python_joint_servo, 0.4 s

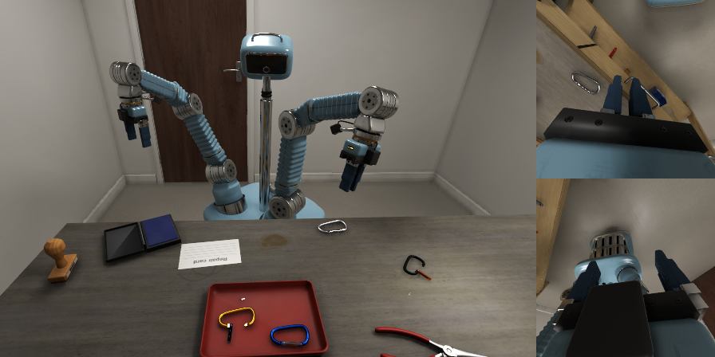R joints -19 12 7 61 -21 115 19, 425 -203 951, 0 0 -100, 0 -100 0, 94. L joints 94 -21 17 74 16 108 5, 199 498 944, 22 -8 -97, -95 22 -23, 17. Torso joints 251. Camera 848 765 1312, -67 -57 -47, -66 75 3
right.servo_j([-0.334, 0.209, 0.127, 1.069, -0.374, 1.999, 0.326])
right.gripper.move(0.094)
left.servo_j([1.642, -0.369, 0.300, 1.286, 0.278, 1.883, 0.085])
left.gripper.move(0.017)
torso.move(0.251)

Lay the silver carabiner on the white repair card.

left.servo_j([1.793, -0.345, 0.365, 1.270, 0.436, 1.882, 0.642])
